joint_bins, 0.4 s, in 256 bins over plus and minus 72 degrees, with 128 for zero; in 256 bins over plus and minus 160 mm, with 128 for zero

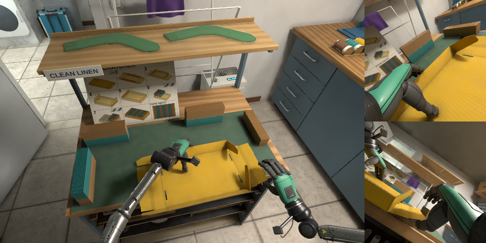R joints 55 71 -98 115 -73 -61 137, 505 -225 920, 87 17 -46, 45 9 89, 61, tips 15 8 124, 21 84 125, 4 84 126, -12 85 121, -28 87 110. L joints 68 29 -71 73 65 -39 20, 644 39 896, 5 -29 -96, -90 40 -17, 96, tips 17 11 122, 21 -106 124, 4 -106 125, -12 -107 121, -28 -104 103. Torso joints 279. Base. Camera 183 163 1643, 66 -14 -74, -20 -98 1

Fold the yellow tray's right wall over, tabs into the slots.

137 131 136 146 165 139 97 159 128 128 128 128 128 128 128 128 128 128 128 128 128 128 128 130 127 126 125 139 129 115 255 127 128 128 128 128 128 128 128 128 128 128 128 128 128 128 128 128 128 128
